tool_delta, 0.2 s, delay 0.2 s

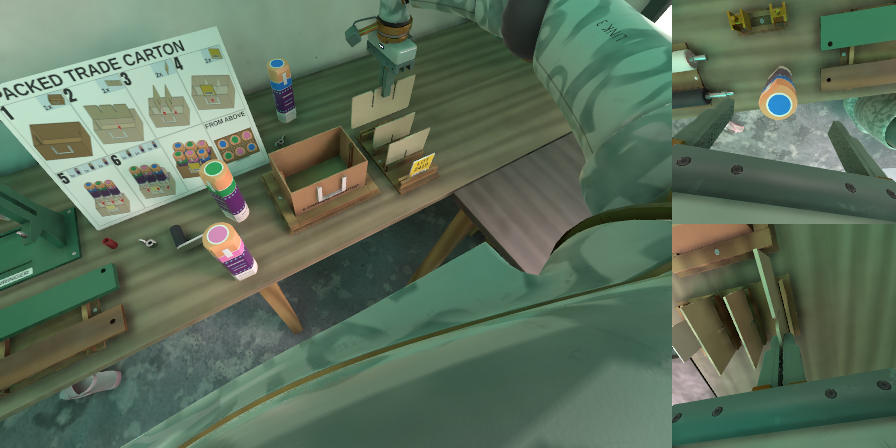R 115 444 607, 2 100 -2, -48 3 88, 2. L -725 377 -51, 0 100 -1, 99 0 13, 110. Base. Camera 584, 0 88 48, 100 0 0

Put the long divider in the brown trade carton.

R551480429500500500498 L500500500 B500500500
